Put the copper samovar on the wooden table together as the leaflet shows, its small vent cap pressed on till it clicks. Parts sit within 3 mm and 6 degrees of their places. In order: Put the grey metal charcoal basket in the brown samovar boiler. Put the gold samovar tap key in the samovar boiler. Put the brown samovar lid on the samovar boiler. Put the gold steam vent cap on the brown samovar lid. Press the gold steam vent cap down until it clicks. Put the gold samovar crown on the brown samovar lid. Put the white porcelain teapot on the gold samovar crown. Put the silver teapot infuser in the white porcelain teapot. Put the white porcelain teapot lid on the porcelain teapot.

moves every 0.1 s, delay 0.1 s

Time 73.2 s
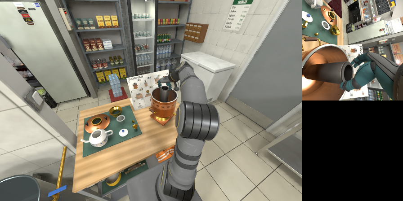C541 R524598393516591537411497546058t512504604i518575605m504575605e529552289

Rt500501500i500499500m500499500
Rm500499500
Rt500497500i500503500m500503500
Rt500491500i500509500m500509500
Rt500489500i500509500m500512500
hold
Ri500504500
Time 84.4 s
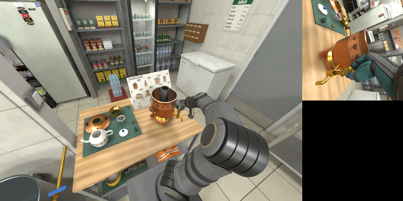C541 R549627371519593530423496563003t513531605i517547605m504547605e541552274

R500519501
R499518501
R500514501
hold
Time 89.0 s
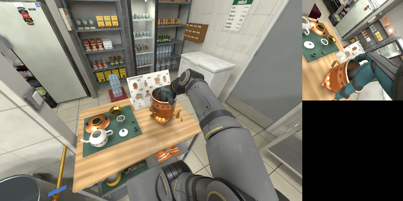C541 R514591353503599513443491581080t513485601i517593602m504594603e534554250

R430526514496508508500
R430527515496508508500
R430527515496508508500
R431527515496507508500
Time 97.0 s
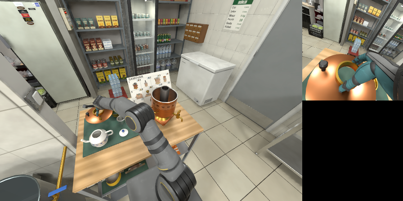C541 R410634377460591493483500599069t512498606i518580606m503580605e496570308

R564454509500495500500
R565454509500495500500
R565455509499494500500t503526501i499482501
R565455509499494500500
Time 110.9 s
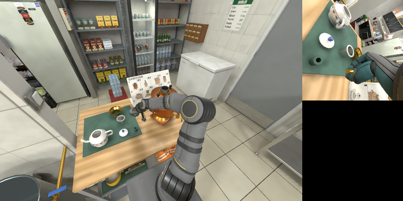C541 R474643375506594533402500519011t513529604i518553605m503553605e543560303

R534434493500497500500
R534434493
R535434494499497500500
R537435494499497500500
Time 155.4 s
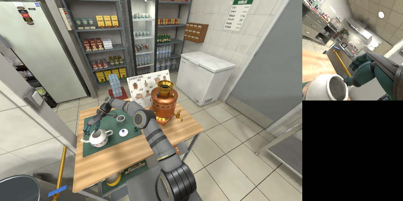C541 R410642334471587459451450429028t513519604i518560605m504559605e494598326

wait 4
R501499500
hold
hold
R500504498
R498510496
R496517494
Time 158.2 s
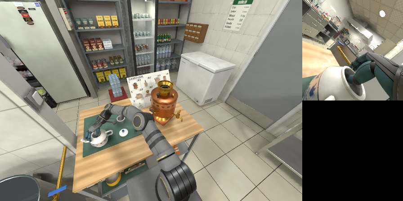C541 R408654330471587459451450429013t513525604i518551605m504550605e492603327

Rt499503500i500495500m500495500
Rt499504500i500495500m500499500
Rt500504500i500495500
Rt500504500i500499499
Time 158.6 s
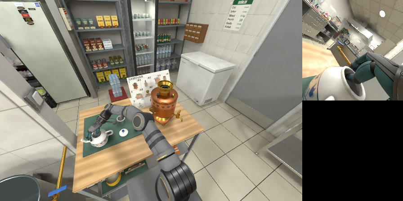C541 R408654330471587459451450429005t513529604i518547606m504547606e492603327

Rt500504500i500500499
Rt500504500
R501497501t500504500
R501493501t500504500
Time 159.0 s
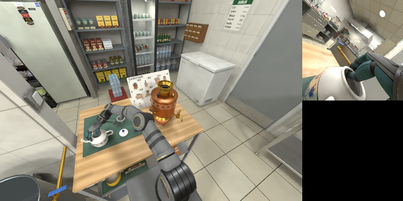C541 R408654330471587459451450429001t513533604i518547605m504547606e492603327

R500488501t500505498i499496498m500497498
R500482500t502516493i499489496m500493497
R500479500t504526486i498483492m500490495
R501480500t504528484i498483491
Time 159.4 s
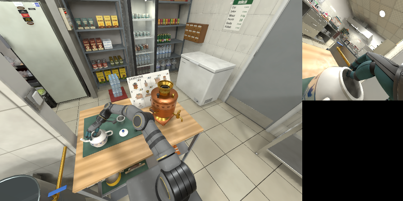C541 R408651330471587459451450429000t513534604i518545605m503545605e493601326

R502484500m501491496
Ri497484492
R501495500t504527485
Rm501491495
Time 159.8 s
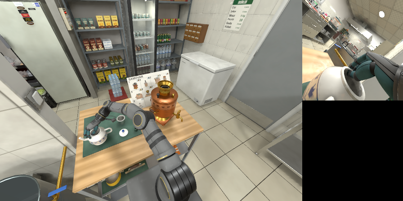C541 R408647330471586459451450429000t513535604i519544604m503544605e493599326

hold
hold
R504495503500502500500
R509491506500506500500
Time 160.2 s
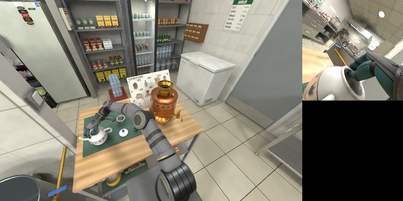C541 R408647330471586459451450429000t513535604i518544604m504544605e493599326

R517482512501512500500
R525474517501517500500
R532467522501522500500
R536463525500525500500
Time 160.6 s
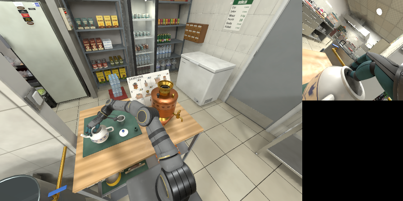C541 R412642334466587463442450435000t513535604i518544604m504544605e504589327

R538462526500526499500
R539461526500527499500
R539461526500527499500
R539461526500527500500
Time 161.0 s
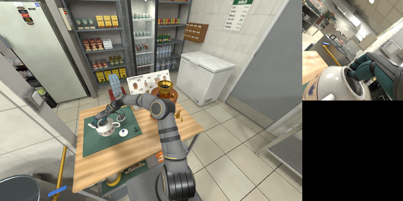C541 R423630342457587474427450454000t513535604i518544604m504544605e519574322

R538461526500527500500
R538462526500527500500
R537462527500528499500
R537462527500527499500
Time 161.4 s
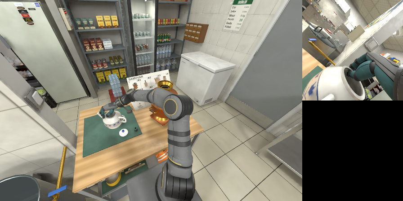C541 R434618351451586487417450477000t513535604i518544604m504544605e528563310

R537461527500527500500
R537461526500527500500
R537461526500528500500
R537461526500528500500
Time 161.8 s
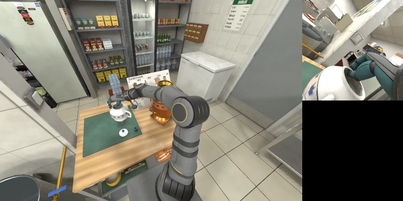C541 R445607360450586502414450502000t513535604i518544604m504544605e530555296

R536461527501528500500
R536461527500527500500
R536461527500527500500
R536461527500527499500
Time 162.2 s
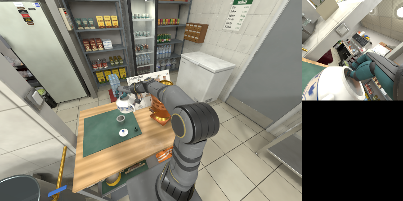C541 R456595369452586516418449527000t513535604i518544604m504544605e525551283

R536460527500528500500
R536460527501528499500
R536461526501528500500
R536462527501528500500
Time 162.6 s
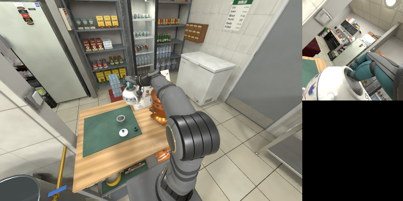C541 R467583377459586530429450550000t513535604i518544604m504544605e521550276

R537464526500528500500
R538465526500527500500
R540467525500527500500
R541470524500527500500
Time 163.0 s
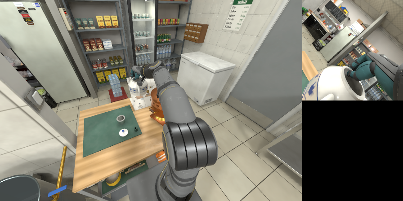C541 R479573386469586540447450568000t513535604i518544604m504544605e519550274

R542473522500528500500
R544476521501528500500
R546480520501528500500
R549484519501528500500e493501505
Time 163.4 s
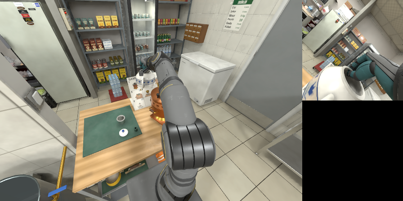C541 R492565393482586547468449580000t513535604i518544604m504544605e518550274

R551489517500528500500
R553493515500528500500
R553498513500528500500
R552501512500527500500
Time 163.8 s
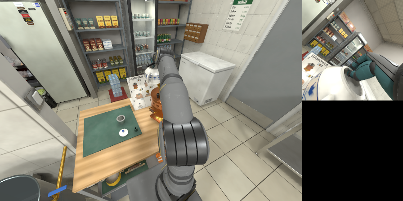C541 R508561398496586551493449586000t513535604i518544604m504544605e516550276

R546504511500525500500t504526486i498483491
R539506509500521500500
R529510507500515500500
R520513505
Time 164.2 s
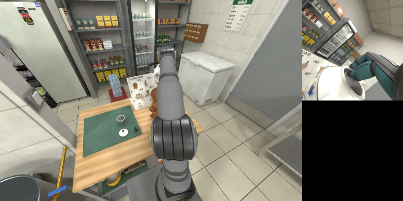C541 R522562402509586551515448584000t513535604i518544604m504544605e511552279

R512514503
R506513501
R502509500499500500500
hold
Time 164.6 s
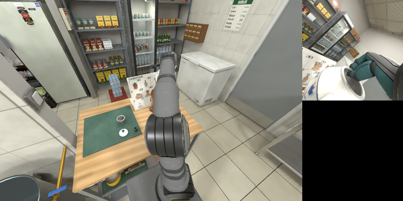C541 R526567403512586550519448583000t513535604i518544604m504544605e510552279

hold
R501500500
hold
hold
hold
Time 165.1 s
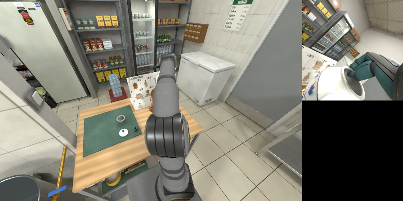C541 R527568402512586550519449584000t513535604i518544604m504544605e511552279

hold
R500500500
hold
R500500500499500500500
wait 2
R500499500
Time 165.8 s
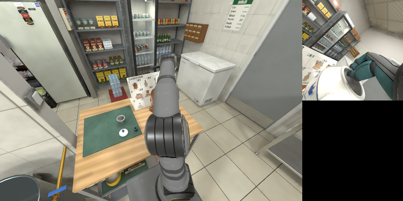C541 R526568402512586550519449584000t513535604i518544604m504544605e511552279

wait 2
R500502500500499500500
R500506501501498500500
R500509501501497500500
R500510501
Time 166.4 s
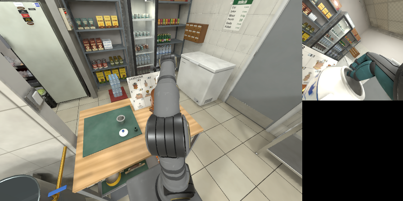C541 R526569403511586550518448584000t513535604i518544604m504544605e511552279

R500510500
R500509500
R500509500
R500508500
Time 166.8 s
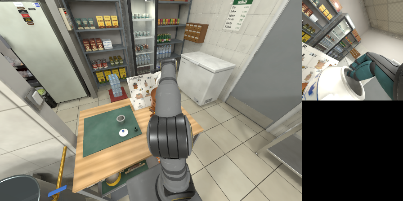C541 R526573403511585551517448584000t513535604i518544604m504544605e511551279

hold
hold
hold
hold
R500501501t502514494i499491496m500495497
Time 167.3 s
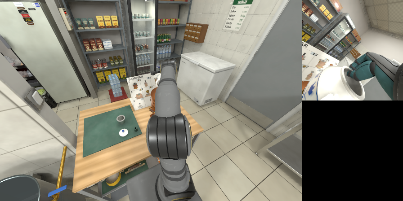C541 R526574403511585551517448584000t513535604i518544604m504544605e511551279

Rt499500500i500499500m500499500
Rt500499500i500501500m500501500
Rt500499500i500502500m500502500
Rt500499500i500502500m500503500
Rt500498500i500503500m500503500
Rt500491500i500510500m500509500
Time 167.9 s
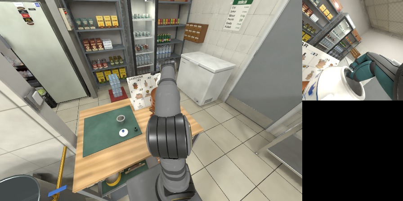C541 R526574403511586551517448584001t512532604i518547605m504547605e511552279

Rt500487500i500513500m500512500
Ri500510500
hold
hold
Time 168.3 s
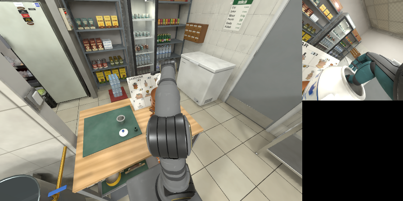C541 R526574403511586551517448584023t512522604i518558605m504557605e511552279

hold
R501497500
R500492498
R500483496
R498474494
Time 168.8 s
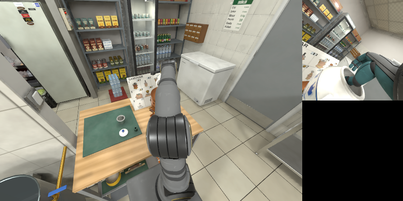C541 R526573402511586551517448584027t512519604i518559605m504559605e511551278

R496470492
R490471491
R486478492
R485486494e488503495
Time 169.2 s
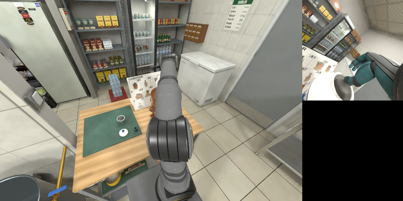C541 R525566400511586551517448584027t512519604i518559605m504559605e511551277

R488493496e490502497
Re493502498
hold
hold
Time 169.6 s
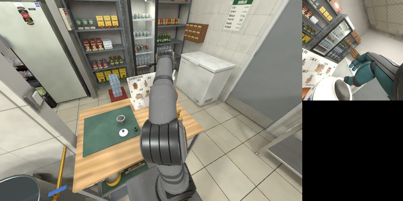C541 R521562398511586551517448584027t512519604i518559605m504559605e508552276

hold
R496499499500498499500t500496500i500504500m500504500
R489498497500495498500t500491500i500509500m500509500
R477497494500490496500t500486500i500514500m500514500
R465497490500485494500t500483500i500517500m500517500
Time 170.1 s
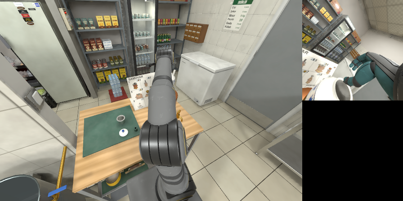C541 R519562398510585551514448584038t512514604i518565605m504565605e508552275

R456498487500481492500t501484500i500518500m500518500
R450500485500479490500t501485499i500514500m500514500
R449504485500477489500
R450508485499476489500
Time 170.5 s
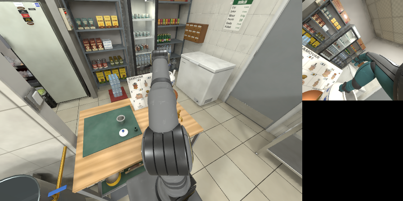C541 R506561394508584553493447585078t513495604i518587605m504585605e510551270

R452513486499476489500
R454517487499476490500
R457522488499476490500
R459526488500476490500
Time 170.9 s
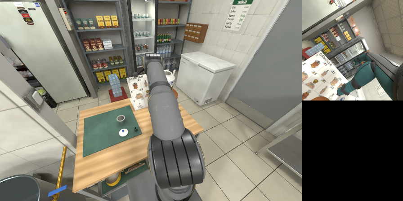C541 R491565389504584554466450580080t513492603i518587605m504587605e514551268

R462532489500476489500
R464536489500476489500
R467541490499476489500
R469545491499476489500
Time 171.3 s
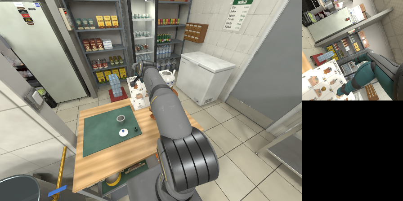C541 R479574385500584555442456568080t513492603i518587605m504587605e518550269

R471549492499476489500
R472552493499476489500
R474554493500476490500
R474555493500476490500
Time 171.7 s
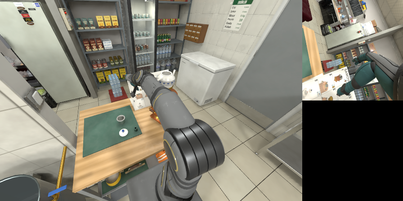C541 R470589382496584554422464551080t513492603i518587605m504587605e521550274

R474555493500476490500
R474555493500476489500
R474554493500476489500
R474554492500476489500e504508540
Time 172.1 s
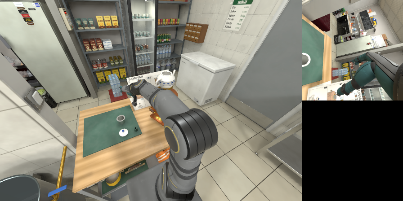C541 R463604380493585552409472532080t513492603i518587605m504587605e522550281

R474554492499476489500e504511542
R474554492499476489500
R474554493499476489500
R474554493500476490500
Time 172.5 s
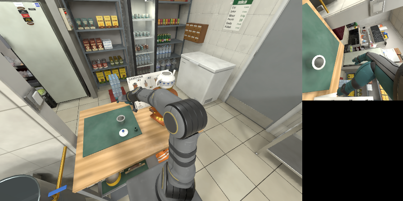C541 R453623377490586549401485505080t513492603i518587605m504587605e523555297

R476553493500477490500
R479550493500478491500
R483545494500482492500
R486539496500487494500
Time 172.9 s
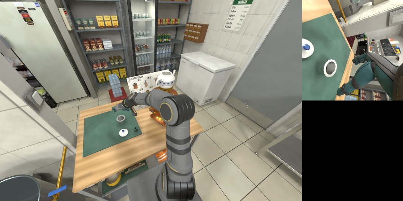C541 R446639375487588547402496481080t513492603i518587605m504587605e520562309

R491530497
R494522498
hold
R499506500
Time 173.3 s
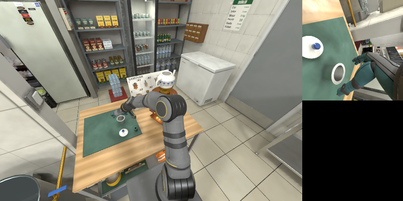C541 R443648374487588546404500472080t513492603i518587605m504587605e519565313

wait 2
R500500500
hold
R500501500
R500505502
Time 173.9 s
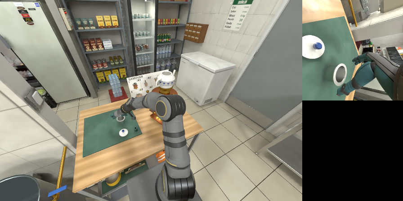C541 R442650374487588546404500472080t513492603i518587605m504587605e518566314

R499510505
R498517508
R497522509
R497524507499499500500
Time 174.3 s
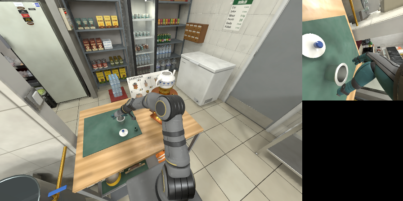C541 R442653375487588545404500472080t513492603i518587605m504587605e518569317

R498523505
R500520502
R501516501
R501511500
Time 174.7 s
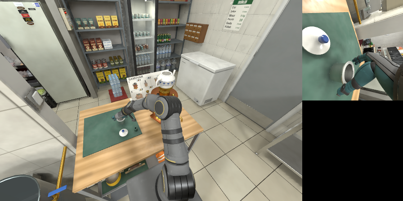C541 R441661377487588545404500472080t513492603i518587605m504587605e518573321

hold
hold
hold
hold
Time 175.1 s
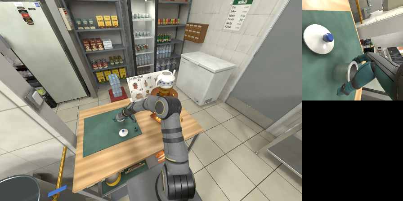C541 R441663377487588545404500472080t513492603i518587605m504587605e518574322

Rt500509501i499495500m500495500
hold
Ri500495500m500495500
Rt499506500i500495500m500495500
Rt499506500i500494500m500495500
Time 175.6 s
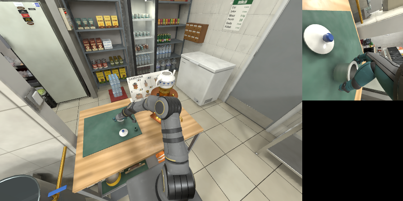C541 R441663377487588545404500472067t513501604i518580605m504581605e518574322

Rt500506500i500495500m500495500
Rt500506500i500495500m500495500
Rt500505500i500495500m500495500
Rt500505500i500495500m500495500
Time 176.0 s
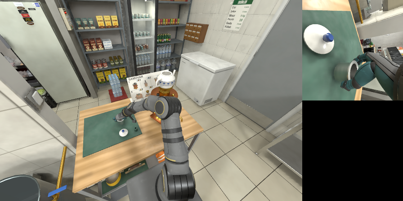C541 R441663377487588545404500472054t513507604i518574605m504575605e518574322

Rt500499500i500499500m500495500
Rt500499500m500495500
Rt500504500i500497500m500499500
Rt500513499i500493500m500499500
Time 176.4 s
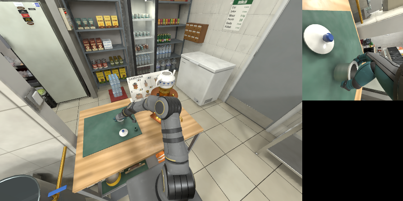C541 R441663377487588545404500472052t513507604i518572605m504571605e518574322

Rt501519498i500489499m500497499
R500496500m500495499
R500490500t501516498i500487499m500493499
R500478500501503500500
